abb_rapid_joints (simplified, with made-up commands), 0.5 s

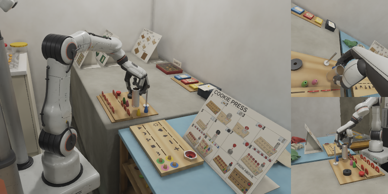R joints -29 4 102 -59 76 62, 587 163 957, -1 0 -100, 77 -64 -1, 37, tips 21 36 177, 34 94 179, 8 95 177, -15 60 80, -31 59 72. Torso joints 356. Base. Camera -196 -792 1520, 60 67 -44, 76 -65 6
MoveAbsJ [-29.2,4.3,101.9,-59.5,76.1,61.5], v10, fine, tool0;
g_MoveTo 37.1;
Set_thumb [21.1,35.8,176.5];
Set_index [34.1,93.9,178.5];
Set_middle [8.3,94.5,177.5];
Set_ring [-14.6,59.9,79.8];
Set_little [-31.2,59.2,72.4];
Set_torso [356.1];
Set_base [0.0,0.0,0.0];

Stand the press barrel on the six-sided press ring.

MoveAbsJ [-17.8,-5.1,103.1,-48.0,67.9,36.7], v200, fine, tool0;
g_MoveTo 22.1;
Set_thumb [23.8,55.7,171.6];
Set_index [32.4,82.7,175.5];
Set_middle [8.2,86.7,174.7];
Set_ring [-14.9,60.2,79.5];
Set_little [-30.4,58.7,72.8];
Set_base [-0.1,0.1,0.0];
